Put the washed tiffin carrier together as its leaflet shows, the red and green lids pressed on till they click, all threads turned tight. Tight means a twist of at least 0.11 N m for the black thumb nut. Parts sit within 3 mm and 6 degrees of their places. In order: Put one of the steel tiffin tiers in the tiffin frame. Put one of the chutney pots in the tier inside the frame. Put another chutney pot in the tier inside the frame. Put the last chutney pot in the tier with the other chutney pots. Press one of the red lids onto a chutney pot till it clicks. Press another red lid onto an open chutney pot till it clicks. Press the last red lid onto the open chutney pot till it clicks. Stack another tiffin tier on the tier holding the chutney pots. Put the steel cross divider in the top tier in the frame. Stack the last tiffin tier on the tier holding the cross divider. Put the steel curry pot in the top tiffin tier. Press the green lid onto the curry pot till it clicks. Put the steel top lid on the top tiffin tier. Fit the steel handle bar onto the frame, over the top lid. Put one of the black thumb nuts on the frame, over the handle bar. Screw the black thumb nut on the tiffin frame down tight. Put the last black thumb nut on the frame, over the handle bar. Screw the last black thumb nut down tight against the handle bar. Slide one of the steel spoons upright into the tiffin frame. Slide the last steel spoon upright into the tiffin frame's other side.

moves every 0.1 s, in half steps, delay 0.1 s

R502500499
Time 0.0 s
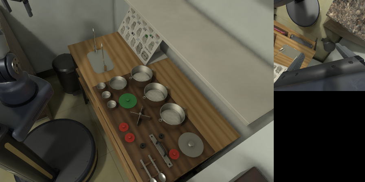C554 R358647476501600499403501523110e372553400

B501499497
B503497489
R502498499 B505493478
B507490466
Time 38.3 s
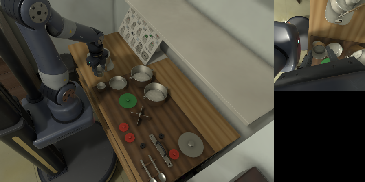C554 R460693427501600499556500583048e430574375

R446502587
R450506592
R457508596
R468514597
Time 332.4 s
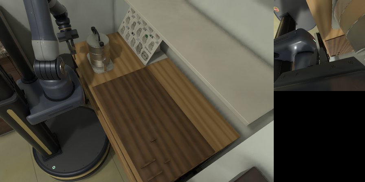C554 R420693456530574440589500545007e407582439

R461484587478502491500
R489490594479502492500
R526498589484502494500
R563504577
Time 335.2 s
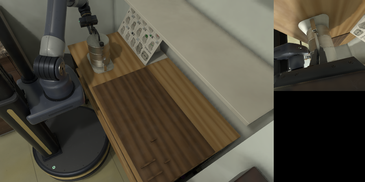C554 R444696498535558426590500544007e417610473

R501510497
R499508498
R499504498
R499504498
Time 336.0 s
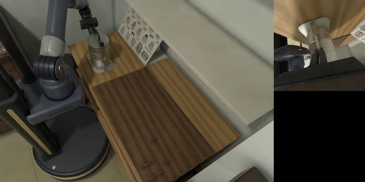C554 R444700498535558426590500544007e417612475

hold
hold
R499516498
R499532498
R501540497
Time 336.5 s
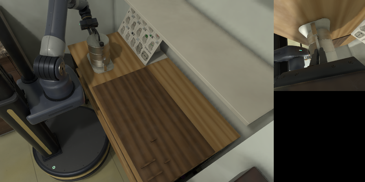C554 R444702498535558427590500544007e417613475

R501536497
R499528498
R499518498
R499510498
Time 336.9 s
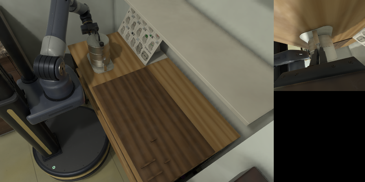C554 R444710498535558426590500544007e418618478

hold
hold
R502500499
R502504499
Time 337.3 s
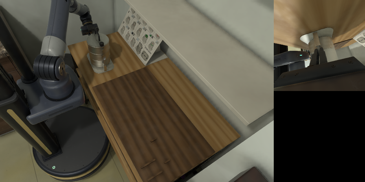C554 R444711498535558426590500544007e418619479

hold
hold
R501502497
R501498497
hold
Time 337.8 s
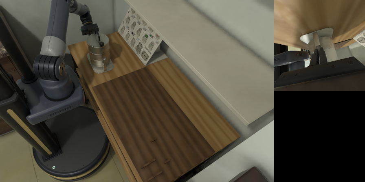C554 R444711498535558426590500544007e418619479

hold
R499498498500500500528
hold
hold
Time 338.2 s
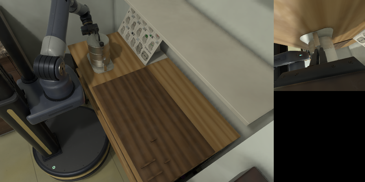C554 R444711498535558427590500544011e418619479

hold
hold
hold
R497494504
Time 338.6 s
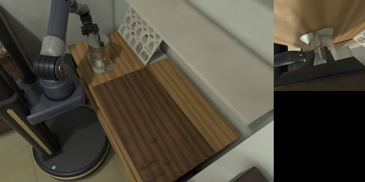C554 R444711498535558426590500544035e418619479

R492486515
R488474526
R484460532505500502500
R481446535511500504500
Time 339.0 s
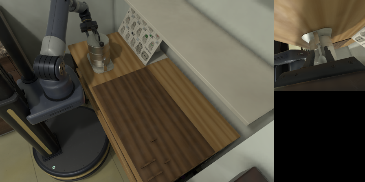C554 R442706504535559427590500544035e416618479

R481430535515500508500
R480430538519500509500
R480450538519500509500
R481476535518500509500
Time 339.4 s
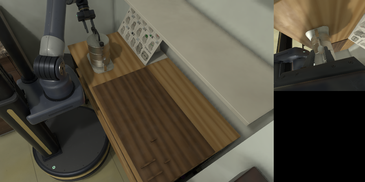C554 R437692513531570436590500544035e415612474

R486502527512500507500
R492512517506500504500
R496508506503500501500
hold
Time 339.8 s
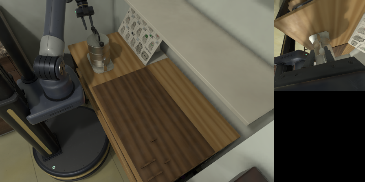C554 R435694517529575440590500544035e414612475

hold
hold
hold
hold
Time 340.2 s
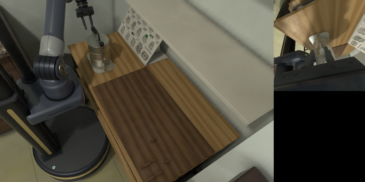C554 R435694517529575441590500544035e414612475

hold
hold
hold
hold
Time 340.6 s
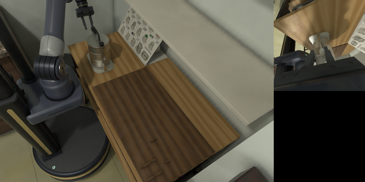C554 R435694517529575441590500544035e414612475

done
